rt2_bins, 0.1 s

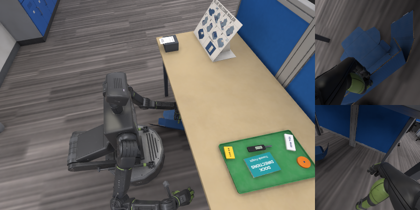R 293 -436 511, -1 34 -94, 100 1 0, 92, tips 14 -6 124, 21 100 125, 4 100 125, -13 101 121, -28 100 105. L 452 184 237, -25 -51 -82, -37 -73 57, 0, tips 15 -38 124, 21 -50 126, 3 -49 125, -13 -48 122, -28 -49 109. Base. Camera 197 -600 1664, 5 58 -81, 98 -19 -7

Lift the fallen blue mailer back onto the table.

0 128 128 128 128 128 128 13 128 128 128 128 128 128 128 128 128 128 128 128 128 128 128 127 128 137 128 128 128 255 128 128 128 128 128 128 128 128 128 128 128 128 128 128 128 128 128 128
